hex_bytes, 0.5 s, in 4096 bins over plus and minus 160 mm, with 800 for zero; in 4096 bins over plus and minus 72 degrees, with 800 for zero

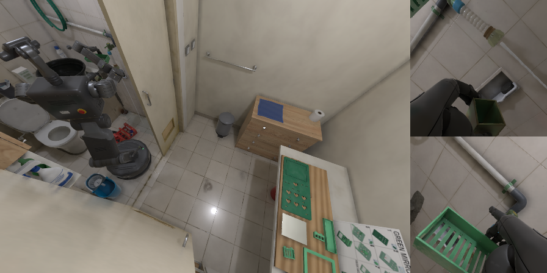R -969 788 1335, -1 97 26, -3 -26 97, 96, tips 16 6 125, 26 145 95, 3 90 125, -13 89 121, -28 89 109. L -1075 1036 1339, 5 82 57, -28 56 -78, 42, tips 15 -17 124, 24 -74 125, 6 -75 125, -10 -43 56, -22 -41 51. Base. Camera 1964, 8 84 54, 100 -9 0

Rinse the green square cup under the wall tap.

7F88007FF80080080026D800800800800800800800800800800800800800800800CA367F9518128017FCB7780D8007FF800800800800800800800800800800800800800800800
